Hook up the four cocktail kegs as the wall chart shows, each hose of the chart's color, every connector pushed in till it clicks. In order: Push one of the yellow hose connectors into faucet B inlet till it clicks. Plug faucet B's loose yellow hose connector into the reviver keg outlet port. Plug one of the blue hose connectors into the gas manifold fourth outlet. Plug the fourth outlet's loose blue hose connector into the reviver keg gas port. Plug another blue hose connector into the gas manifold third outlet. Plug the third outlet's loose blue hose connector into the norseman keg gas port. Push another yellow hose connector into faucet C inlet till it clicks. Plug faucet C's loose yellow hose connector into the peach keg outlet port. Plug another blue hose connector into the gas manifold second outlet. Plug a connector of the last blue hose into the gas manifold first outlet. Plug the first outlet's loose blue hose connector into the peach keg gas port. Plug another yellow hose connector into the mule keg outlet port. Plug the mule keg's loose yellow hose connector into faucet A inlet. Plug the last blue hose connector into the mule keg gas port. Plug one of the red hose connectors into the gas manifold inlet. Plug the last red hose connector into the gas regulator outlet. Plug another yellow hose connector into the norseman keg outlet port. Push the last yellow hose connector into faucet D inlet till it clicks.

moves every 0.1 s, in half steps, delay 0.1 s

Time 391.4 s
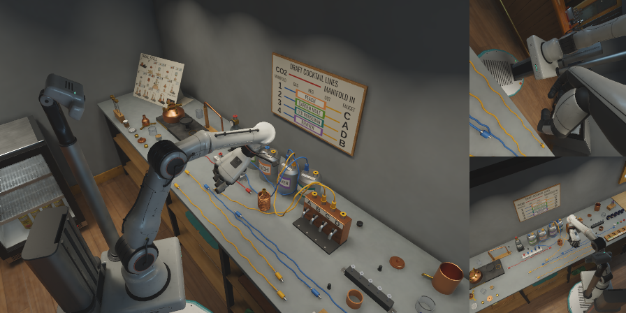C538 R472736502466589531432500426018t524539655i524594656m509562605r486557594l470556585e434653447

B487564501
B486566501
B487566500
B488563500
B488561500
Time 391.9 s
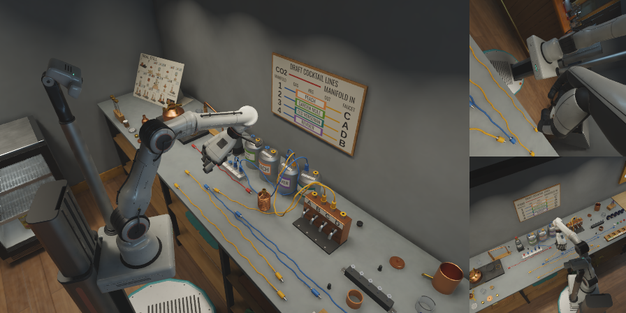C538 R457736536467589530432500426018t524539655i524594656m509562605r486557594l470556585e419653480

B489555500
B490549500
B491541501
R499498494 B493532500
B496522500
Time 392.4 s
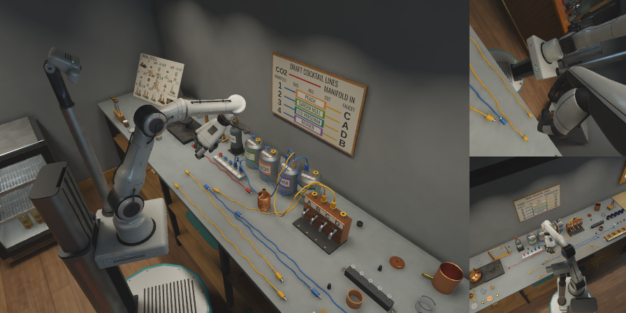C538 R446736559467589530433500426018t524539655i524594656m509562605r486557594l470556585e408652503

B498512500
hold
hold
hold
hold
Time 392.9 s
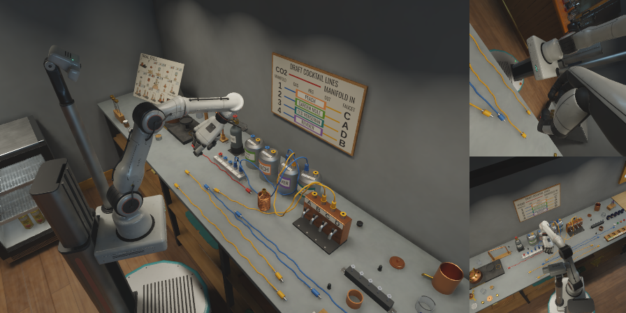C538 R445736561467589530433500426018t524539655i524594656m509562605r486557594l470556585e407652506

hold
hold
hold
R502520500
R504544504
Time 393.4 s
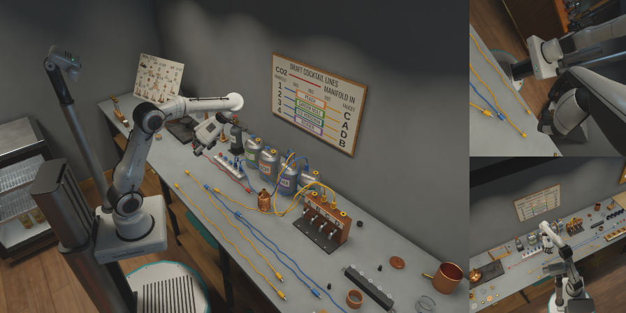C538 R445738562467589530433500426018t524539655i524594656m509562605r486557594l470556585e408653506

R509566507
R511578507
R513588509502502500500
R513594511
R515598510
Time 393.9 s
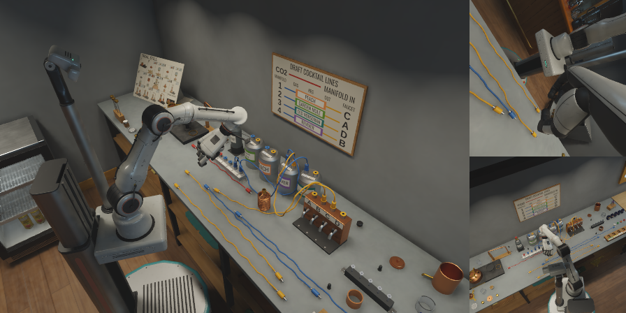C538 R448761565466589530432499426018t524539655i524594656m509562605r486557594l470556585e416660513

R515596510
R515594512
R515592512
R511580509
R507568505
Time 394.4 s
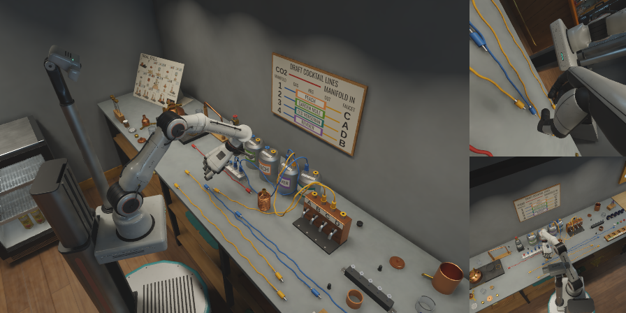C538 R452786568465589530432499427018t524539655i524594656m509562605r486557594l470556585e425673521

R504552502
R502538498
R500520498
hold
hold
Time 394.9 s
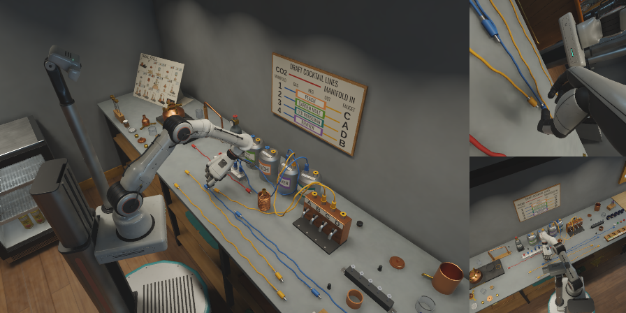C538 R453796569466589531432500427018t524539655i524594656m509562605r486557594l470556585e428677523

hold
R501514494511504509500
R501530492522506520500t500503498i500497499m500500499r500500499l500500499
R503540490525508523500t500500499i500500501m499500500l500499500
R501544492523508522500t500504499i500496499m500500499r500500498l500500499
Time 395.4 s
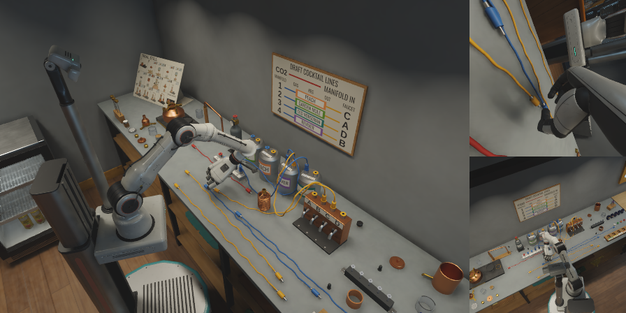C538 R453801569458580543429500430016t524541654i524593656m509562605r486557594l470555584e434682521

R501540494513504513500t500499501i500500501m500500501r500500501l500500501
R502534498506502503500r500500501
R505520508i500501500
R511508513
R509502509500500500500
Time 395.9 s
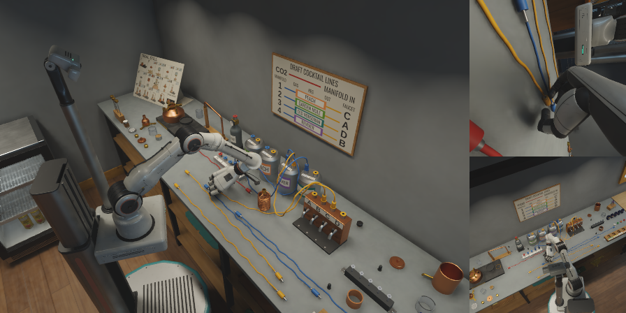C538 R454808570454575548428500431017t524540655i524593656m509562606r486557594l469555585e438690521

R504504504
R498508496
R495508492
R495506494
hold
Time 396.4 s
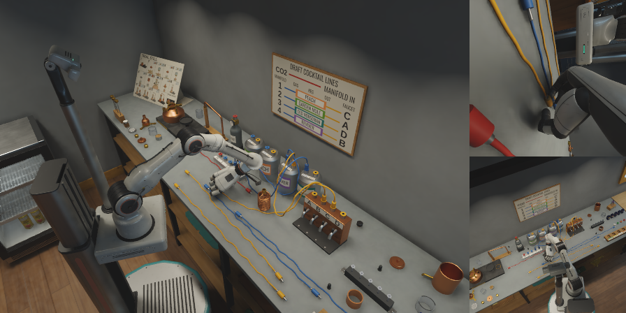C538 R455810571454574549427500431017t523539655i524593656m509562606r486557594l469555585e439692521

R498504496t501501500
Ri500501501
Rt502504500i500498501
R498502496t501505500i500496501
hold
R498500496t501503500i501495500
R500500498i501495500
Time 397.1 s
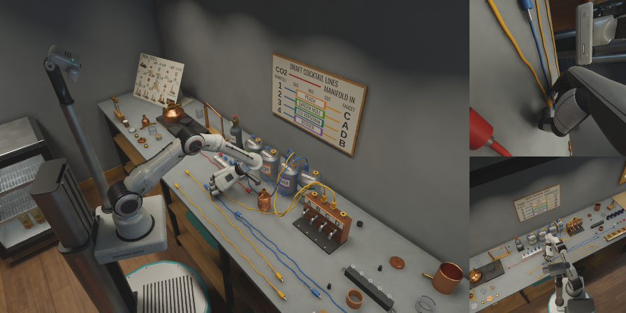C538 R454810570454575548427500431011t524544654i525590657m509562605r486557594l469555585e439691521

Rt500502500i501495500
Rt500502500i501495500
Rt500503500i501495500
Rt500503500i500495500
Rt500503500i500495500
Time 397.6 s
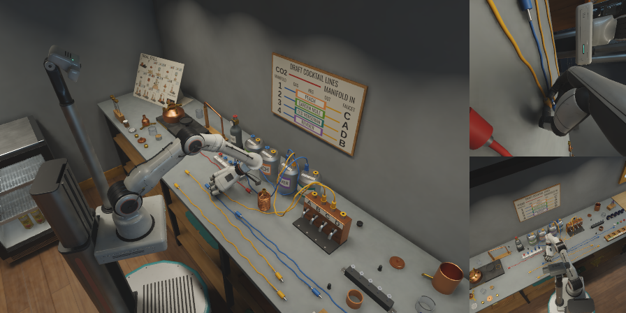C538 R455809570454575548427500431005t524548655i525586657m509562605r486557594l469555585e439691521

Rt500499500i500499500
Rt501508496i502490495m500500498r500500498l501500498
Rt502518491i504481490m500499495r500500496l501501496
Rt503524488i505476486r500500496
Rm500500495r500500496l501501496
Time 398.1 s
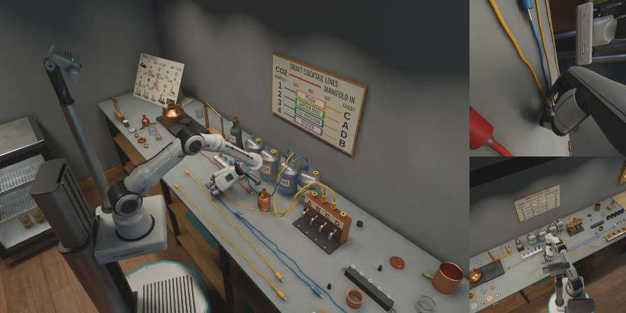C538 R455810570454575548427500431002t524549654i526584656m509561601r486557590l470556581e439692521

Rm500500495r500500496l501501496
Rm500500496r500500496
Rm500500496r500501496l500501497
Rm500500496r500501496l500501497
Rt503524488m500500496r500501496l500501497
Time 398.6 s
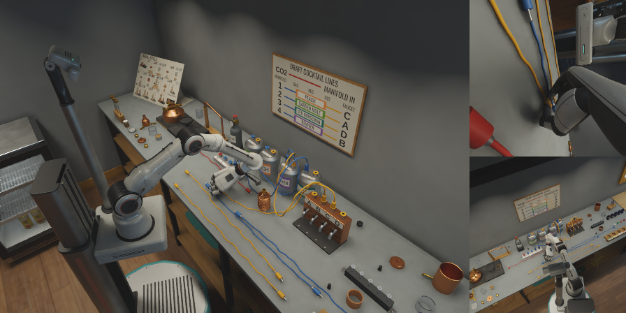C538 R455810570454575548427500431002t524549654i525584656m509561594r486558584l470558576e439691521

R498490496m500501497r499501496l500501497
R495468494
R493448493t503521489i504479488m500502498r499502498l500501498
R491440491500498498500t502516492i503482491m500501497r500502498l500501498
R484438486499496494500t502513494i500486493m500501497r500502498
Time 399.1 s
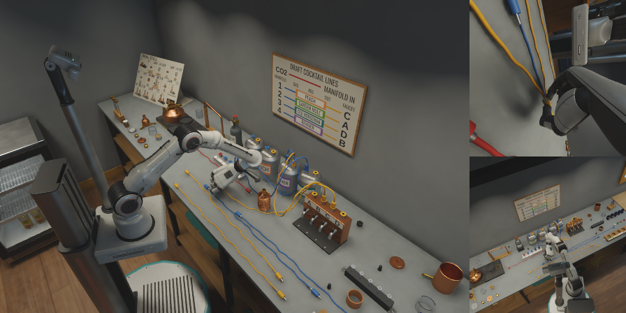C538 R454801569455575548428501431002t523551653i529583657m509563589r486560580l469560572e436684519

R471432475497492488500t503515494i499483491m500502498r500502499
R460430464494486481500t504518491i504481489m500501500
R451434457493482475500t504521490i505479488l500500501
R448432453491482473500t504523488i505477486
R454426449489482471500t504524487i505476485
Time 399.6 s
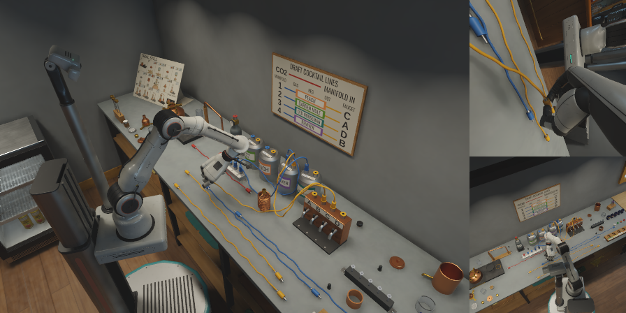C538 R444783559466585541437512423003t523550654i525584657m509564588r486561579l468560572e416660511

R462424452487482471500
R469420453487484471500
R473414453485484470500
R479414452485486470500
R481412454485486470500
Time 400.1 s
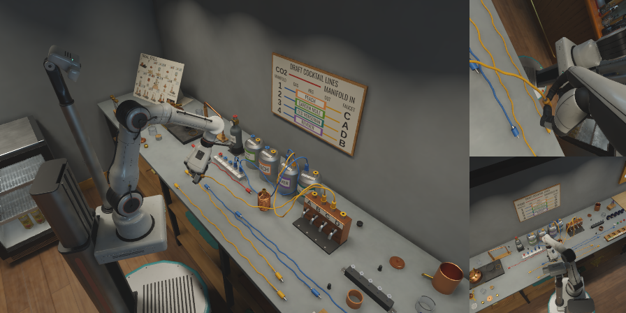C538 R437762546488595528454519413003t523550654i527583657m509564588r486561579l468560572e390644496

R483414456485486472500
R488414461485486472500
R494412466483486470500
R501410474483486472500
R512406481483484472500
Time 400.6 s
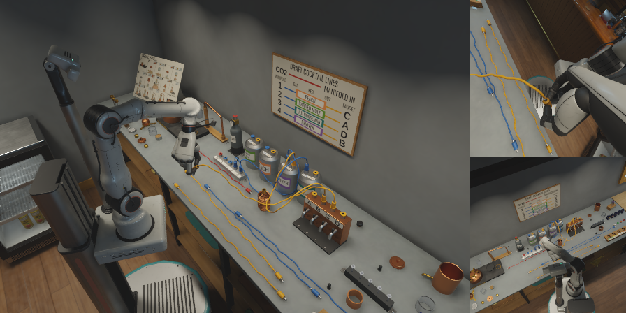C538 R436738535512598516472519406003t523550654i527584657m509564588r486561579l468560572e373640479

R521406486485484472500
R523408491485484472500
R521422494485486476500
R512460497
hold
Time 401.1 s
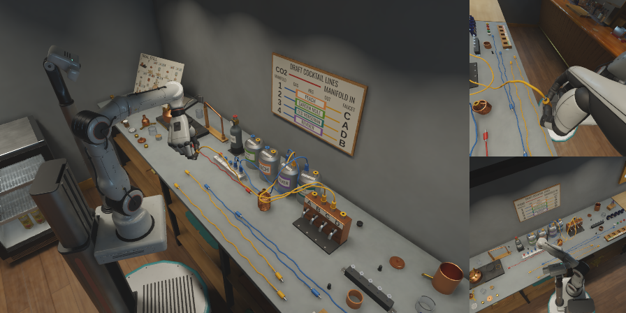C538 R442718533531595508488513402003t523550654i527584657m509564588r486561579l468560572e369640473

hold
R502498500500500498500
R500498500
hold
hold
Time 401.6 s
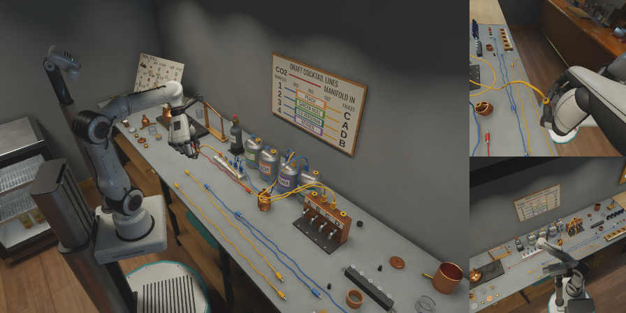C538 R442718533532595508488512402003t523550654i527584657m509564588r486561579l468560572e369640473

hold
hold
hold
hold
R527482527497496492500
R555464556496490484500
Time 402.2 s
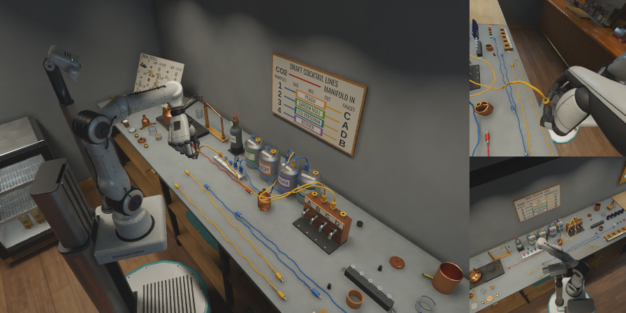C538 R443718533532594508488512401003t523550654i527584657m509564588r486561579l468560572e370640475

R564460571496488482500t503524487m500500501
R564462567496488480500
R568466567496488478500
R572474568496488480500
R574488564498490480500
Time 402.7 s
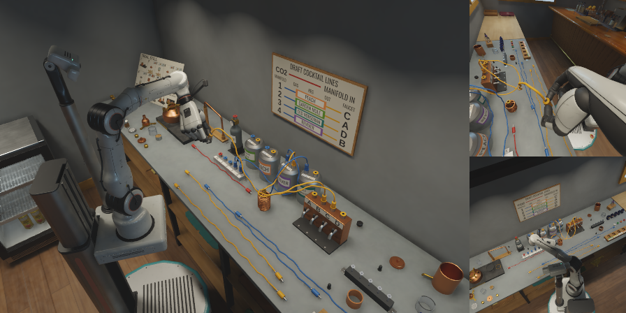C538 R461708553546588507500508400002t520551653i527584658m509564589r486561579l468560572e379641492

R578500564498490480500
R579512558498492480500
R583522557498494480500
R580530553498494482500
R580536551496494484500
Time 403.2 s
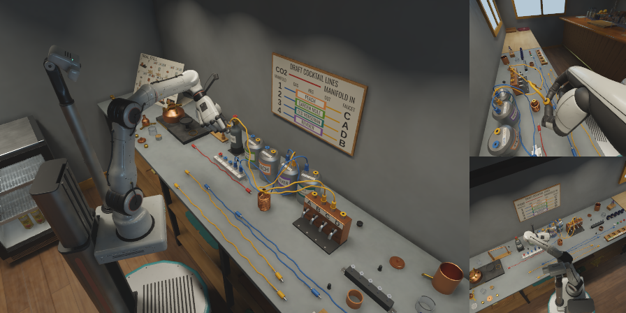C538 R483710570559581507507504400002t520551653i527584658m509564589r486561579l468560572e390648510

R580536551498496484500
R576536548498496484500
R556540532498496486500
R538550518501496490500t506522489i504475484
R532560513501496492500
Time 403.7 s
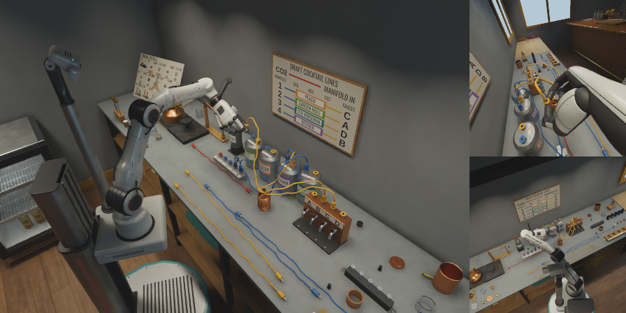C538 R502721582568573506510499400002t520551653i527584658m509564589r486561579l468560572e400658524

R536574514501498490500
R542586515501498490500
R542584515503496492500
R540576514
R536564514502498496500
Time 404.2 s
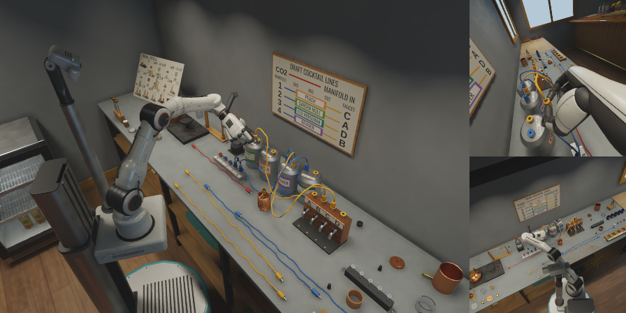C538 R513743587573568508512499401002t520550654i525584658m509564589r486561579l468560572e407669533

R530546515
R524530513
R513512507
R504504500
Rt506521489i505476485
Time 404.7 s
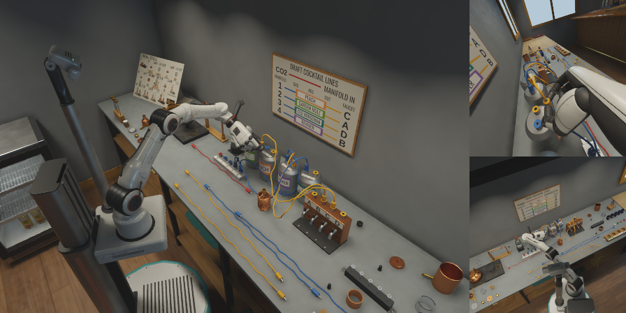C538 R520752591574567509512499401002t520550654i525584658m509564589r486561579l468560572e411676537

Rt505517492i504480488m500500498r499501499l501500499
Rt504513494i503484491m500501497r499501498l500501498
Rt504510496i503487493m500501498l500500499
Rt503510496m500500501r500501500
Rr500500501l501499501
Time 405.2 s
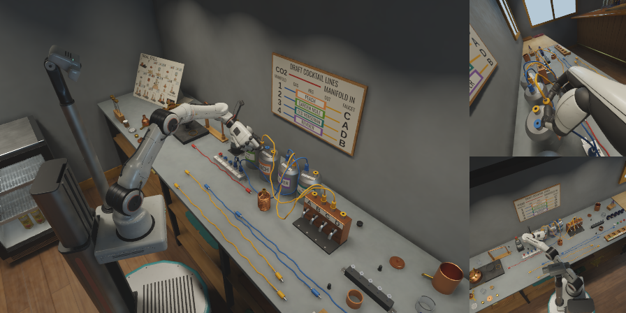C538 R520752591574567509512500401003t522550654i526584657m509565587r485562577l468560571e411676537

hold
hold
hold
hold
R524498497503498494500
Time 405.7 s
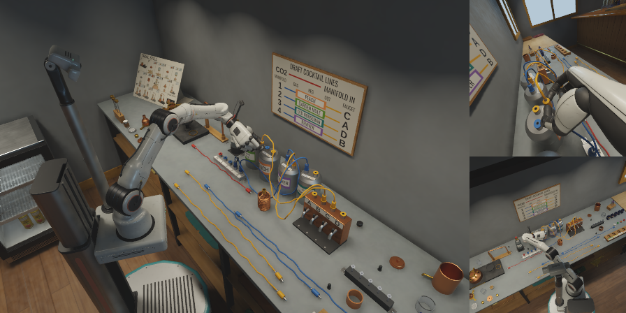C538 R520752591574567509512500401003t522550654i526583657m509565588r485562579l468560571e411676537

R550502498505498489500
R558506498505500489500t502512495i502486493l501500501
R548506499503500490500t502514493i502484491m500500501
R536508498t503517492i503482489r500499500
R522512500502500496500t503519491i504480488
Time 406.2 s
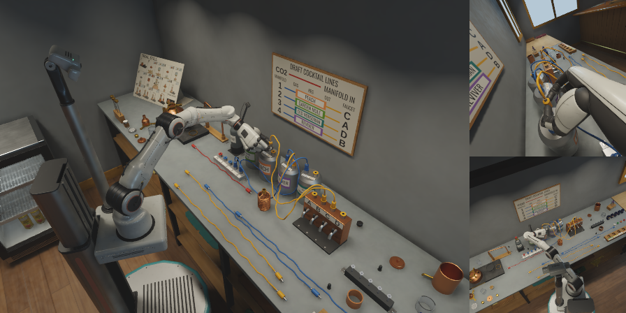C538 R533754591579561511513502401003t521550654i526583657m509565589r486562579l468560572e417683538

R510506499
hold
Rt504513494i498485491m500500499r500501499l501500499
Rt504509496i496489493m500500498
Rm500500499
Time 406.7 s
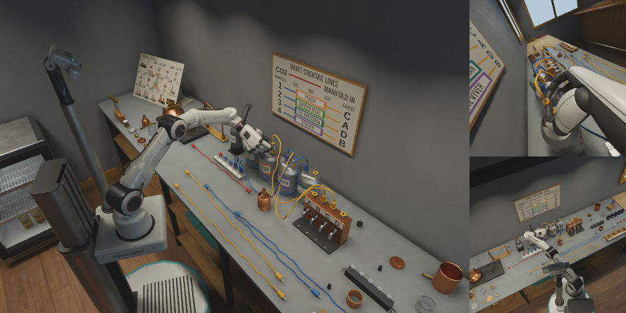C538 R535756591579560511513502401002t520550653i528583658m509565588r486562579l469560571e418685539

Rl500500501
R500500496508498503500m500500501
R501506494521498508500
R501508494519500508500t503513495i502486493r500500501
R500506496t504515493i503484491l501500500
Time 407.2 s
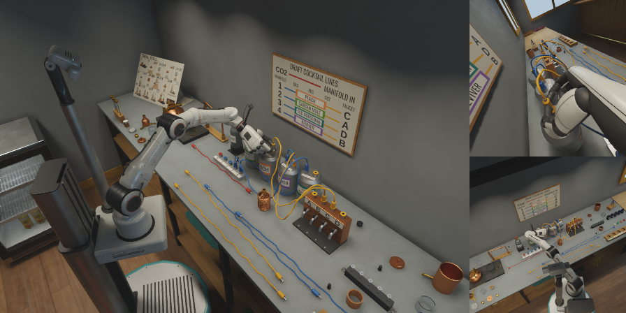C538 R535757591577561518513513402003t521549654i526583657m509565588r486562579l468560572e418681536

R498506498502500502500t504518491i504482489
R498506496t503516493i503484491r499500499
Rt502511496i500488494m500500499
Rt502512495i500487493
Rt503515493i503484491m500499500
